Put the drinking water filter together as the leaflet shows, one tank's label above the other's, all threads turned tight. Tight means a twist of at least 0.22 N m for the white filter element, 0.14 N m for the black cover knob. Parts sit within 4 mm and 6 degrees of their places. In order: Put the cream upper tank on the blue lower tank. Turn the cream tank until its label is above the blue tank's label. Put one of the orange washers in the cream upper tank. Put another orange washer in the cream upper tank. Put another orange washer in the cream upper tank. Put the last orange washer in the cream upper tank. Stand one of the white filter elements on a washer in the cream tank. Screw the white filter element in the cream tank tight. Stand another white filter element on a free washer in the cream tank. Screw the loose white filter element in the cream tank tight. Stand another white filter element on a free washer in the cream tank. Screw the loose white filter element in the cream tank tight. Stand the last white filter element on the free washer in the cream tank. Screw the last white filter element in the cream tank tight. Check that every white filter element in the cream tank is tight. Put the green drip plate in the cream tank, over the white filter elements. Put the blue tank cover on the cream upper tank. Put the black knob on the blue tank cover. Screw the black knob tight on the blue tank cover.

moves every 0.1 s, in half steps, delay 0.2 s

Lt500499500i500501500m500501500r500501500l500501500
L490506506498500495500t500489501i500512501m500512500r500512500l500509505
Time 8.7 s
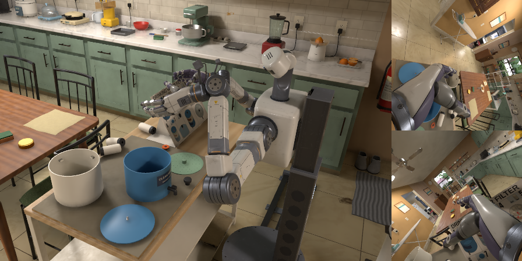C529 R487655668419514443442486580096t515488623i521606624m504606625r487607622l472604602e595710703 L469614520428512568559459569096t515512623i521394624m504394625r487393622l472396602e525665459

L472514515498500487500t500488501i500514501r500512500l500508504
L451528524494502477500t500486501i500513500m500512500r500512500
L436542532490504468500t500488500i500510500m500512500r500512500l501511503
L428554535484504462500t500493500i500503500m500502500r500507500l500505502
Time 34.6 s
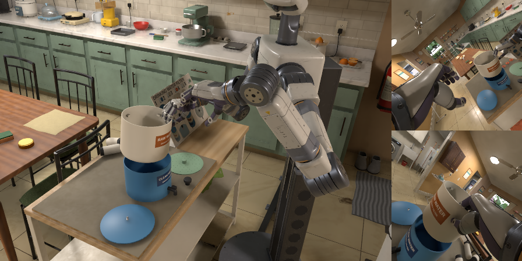C529 R479662558450583475425444464000t517540622i522554623m504552622r488554621l473570609e559682638 L506598454469591527569541440050t515486625i521421625m504421625r487420621l473418610e587627427

R503496499498500508500
hold
Rm501492495
hold
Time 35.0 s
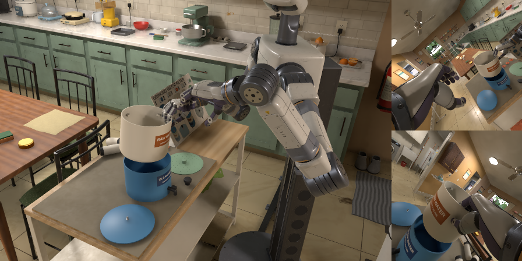C529 R479662557449582474426443464000t517540622i522554623m503552622r488554621l473570609e559682638 L506598454469591527569541440050t515486625i521421625m504421625r487420621l473418610e587627427

R499502502500498500500
R497514501504494488500
R496524500507494483500
R496528500506494488500
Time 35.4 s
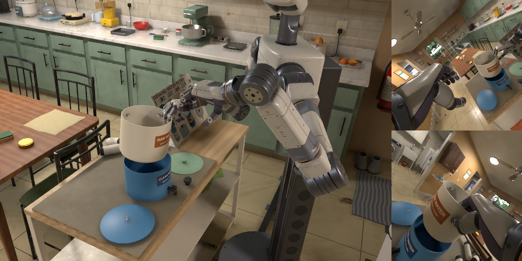C529 R479664558452584475425446462000t517540622i522555623m503552622r488554621l473570609e558681638 L506598454469591527569541440050t515486625i521421625m504421625r487420621l473418610e587627427

R497522501
R502510501499498502500
R504500502498500504500
R502496501t501535479m502491494r500498500
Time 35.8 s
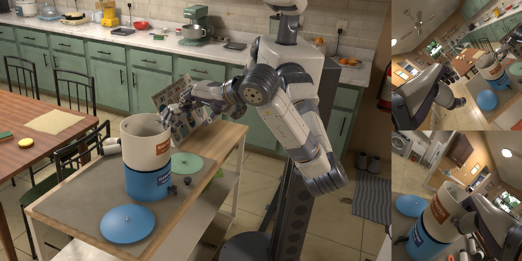C529 R478669558460588476422453458000t517540622i522555623m503552622r488554621l473570609e555680639 L505598454469591527569541440050t515486625i521421625m504421625r487420621l473418610e587627427

hold
hold
hold
R502494501
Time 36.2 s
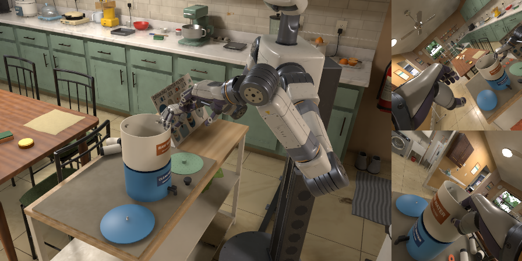C529 R478669558460589476422454458000t517540622i522555623m506553622r488554622l473570609e555680639 L506598454469591527569541440050t515486625i521421625m504421625r487420621l473418610e587627427

hold
hold
hold
R503502499499500502500
R503508499
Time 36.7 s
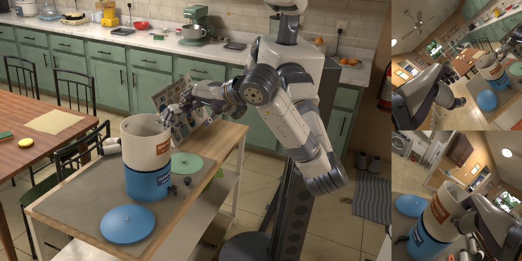C529 R478669558460589476422453458000t517540622i522555623m506553622r488554622l473570609e555680639 L506598454469591527569541440050t515486625i521421625m504421625r487420621l473418610e587627427

R503516499499500502500
R502518501
R504512502
hold
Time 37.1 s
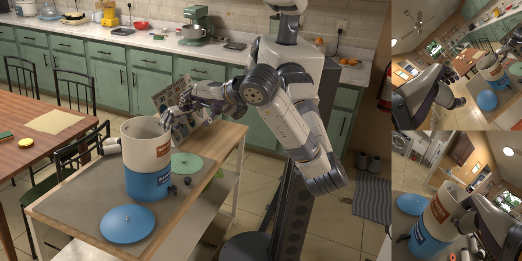C529 R478672557461589477421455458000t517540622i522555624m506553622r488554622l473570609e556681639 L506598454469591527569541440050t515486625i521421625m504421625r487420621l473418610e587627427

hold
hold
R501500498500500500500t499527486i498490496m499493495l501500500
Rt499510496i499497499m500497499r500499500l501500500
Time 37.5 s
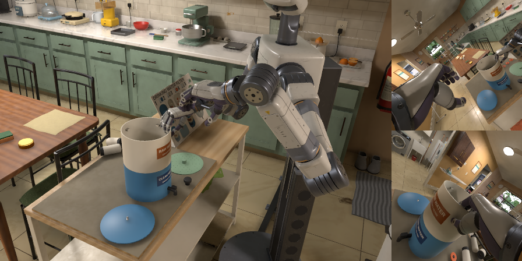C529 R479673558461589477421455458000t517540622i522555624m506553622r488554622l473570609e557681640 L506598454469591527569541440050t515486625i521421625m504421625r487420621l473418610e587627427

Rt500499500i500501500m500501500r500501500l500501500
Rt500497500i501503500m501503500r500503500l500503500
Rt500496500i501505500m501505500r500505500l500506500
Rt499481501i501519501m500515501r499520501l499516501
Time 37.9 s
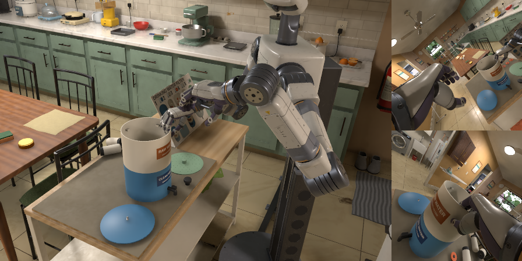C529 R479673557462589477421455458002t518538622i522556624m506554623r488555622l473570609e557681639 L506598454469591527569541440050t515486625i521421625m504421625r487420621l473418610e587627427

Rt498475501i500523501m499518502r499525500l499512501
Rt498481501i499516501m498518502r500518499l500507500
Rt499492501m498511502l501499499
Rm499506501l500499499
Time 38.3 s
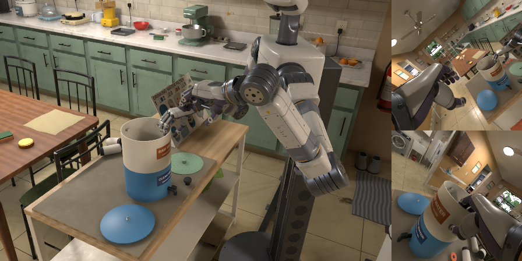C529 R479673557461589477421455458040t516518624i523576625m506570624r487576623l472585610e557681640 L506598454469591527569541440050t515486625i521421625m504421625r487420621l473418610e587627427

Ri499500500l500498500
Rl500498500
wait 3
R500474500
R500450500
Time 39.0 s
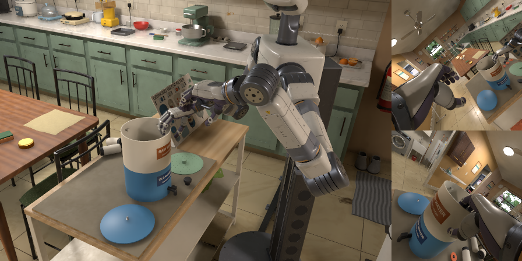C529 R479673557461589477421455458049t515514624i521579625m504579625r487580622l473582609e557681640 L506598454469591527569541440050t515486625i521421625m504421625r487420621l473418610e587627427

R500436500
R500444500
R500464500
hold
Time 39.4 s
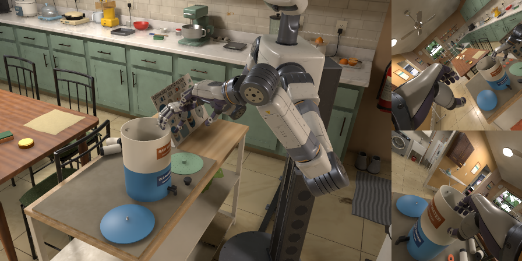C529 R479665557461589477421454458049t515515624i521579625m504579625r487580622l473582609e553680638 L506598454469591527569541440050t515486625i521421625m504421625r487420621l473418610e587627427

hold
R500500500
hold
hold
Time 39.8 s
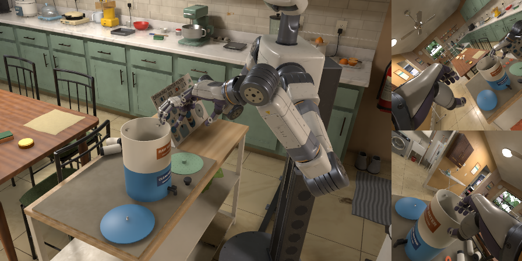C529 R479661557461589477421455458049t515515624i521579625m504579625r487580622l473582609e550679636 L506598454469591527569541440050t515486625i521421625m504421625r487420621l473418610e587627427

hold
R498500499
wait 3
R500496500 L500496500
R500484500e499482502 L500482500e500482500
R500466500e499464502 L500464500e500464500
R500450500e497452501 L500452500e500452500
